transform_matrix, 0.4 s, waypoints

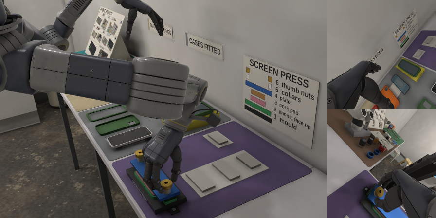R 375 -238 71, 0 0 -100, -97 -24 0, 33, tips 15 23 124, 24 71 126, 6 71 125, -10 40 66, -21 39 59. L 556 251 313, 0 -1 -100, -95 31 0, 96, tips 15 12 123, 21 -106 124, 4 -106 125, -13 -107 122, -28 -104 102. Base. Camera 107 -877 610, 36 82 -44, 89 -44 -9
right matrix: 0.244 -0.970 -0.001 0.375 -0.970 -0.244 -0.001 -0.238 0.000 0.001 -1.000 0.071; gripper: 0.033; thumb: 0.015 0.023 0.124; index: 0.024 0.071 0.126; middle: 0.006 0.071 0.125; ring: -0.010 0.040 0.066; little: -0.021 0.039 0.059
left matrix: -0.312 -0.950 0.001 0.556 -0.950 0.312 -0.007 0.251 0.006 -0.003 -1.000 0.313; gripper: 0.096; thumb: 0.015 0.012 0.123; index: 0.021 -0.106 0.124; middle: 0.004 -0.106 0.125; ring: -0.013 -0.107 0.122; little: -0.028 -0.104 0.102
base: 0.000 0.000 0.000

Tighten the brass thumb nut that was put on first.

right matrix: 0.612 -0.790 0.003 0.376 -0.790 -0.612 -0.003 -0.237 0.004 0.000 -1.000 0.070; gripper: 0.019; thumb: 0.015 0.030 0.124; index: 0.023 0.065 0.126; middle: 0.006 0.066 0.125
left matrix: -0.312 -0.950 0.002 0.555 -0.950 0.312 -0.007 0.251 0.006 -0.004 -1.000 0.312
